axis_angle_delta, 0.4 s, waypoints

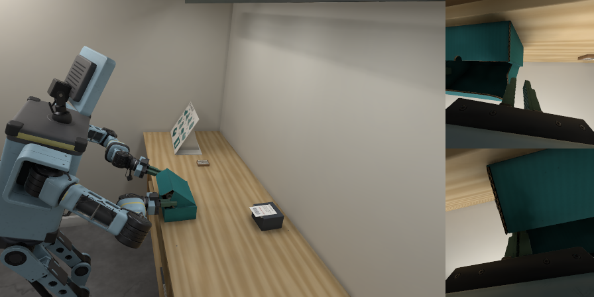R 510 -113 951, 100 -2 -8, 2 100 -1, 2. L 481 131 971, 91 -24 -34, 31 93 18, 16. Base. Camera 262 -1230 1754, 35 84 -41, 94 -33 10

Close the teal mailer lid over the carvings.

right position: 0.1 -0.1 -0.2; rotation: -0.49 0.79 -0.36 0.4; gripper: 0.0
left position: 1.4 0.1 2.4; rotation: 0.53 0.57 -0.63 28.0
base: 0.0 0.0 0.0
